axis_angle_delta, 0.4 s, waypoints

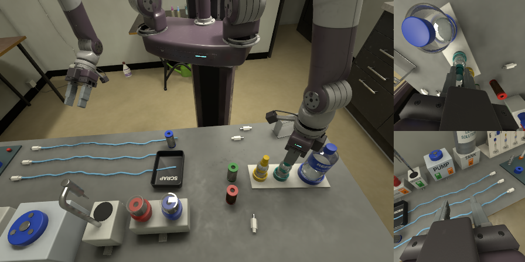R 457 -298 201, 83 12 -54, 14 -99 0, 47. L 360 442 121, 2 0 -100, 97 -25 1, 17. Base. Camera 730 337 596, -58 -32 -75, -41 91 -7

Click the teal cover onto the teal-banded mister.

right position: 0.0 0.1 0.0
left position: 0.2 0.1 -0.3; rotation: -0.52 0.84 -0.13 0.2; gripper: 0.0
base: 0.0 0.0 0.0
